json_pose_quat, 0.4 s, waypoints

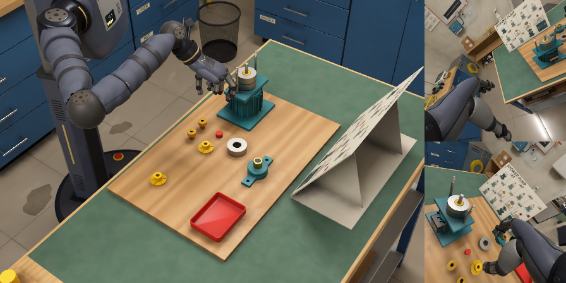R 508 -179 199, 0 0 -100, 100 9 0, 68, tips 15 5 124, 24 88 125, 6 88 125, -10 41 63, -22 39 58. L 392 328 331, 0 0 -100, -99 17 0, 96, tips 15 12 123, 21 -106 124, 4 -106 125, -13 -107 122, -28 -104 102. Base. Camera 908 -1399 1261, -23 68 -70, 96 29 -3
{"right": {"position": [0.508, -0.179, 0.199], "rotation": [0.000, 0.674, 0.738, 0.000], "gripper": 0.068, "thumb": [0.015, 0.005, 0.124], "index": [0.024, 0.088, 0.125], "middle": [0.006, 0.088, 0.125], "ring": [-0.010, 0.041, 0.063], "little": [-0.022, 0.039, 0.058]}, "left": {"position": [0.392, 0.328, 0.331], "rotation": [0.001, 0.644, -0.765, -0.002], "gripper": 0.096, "thumb": [0.015, 0.012, 0.123], "index": [0.021, -0.106, 0.124], "middle": [0.004, -0.106, 0.125], "ring": [-0.013, -0.107, 0.122], "little": [-0.028, -0.104, 0.102]}, "base": [0.000, 0.000, 0.000]}

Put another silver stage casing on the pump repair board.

{"right": {"position": [0.534, -0.108, 0.255], "rotation": [0.000, 0.674, 0.739, -0.001], "gripper": 0.069, "ring": [-0.010, 0.041, 0.066], "little": [-0.022, 0.039, 0.059]}}
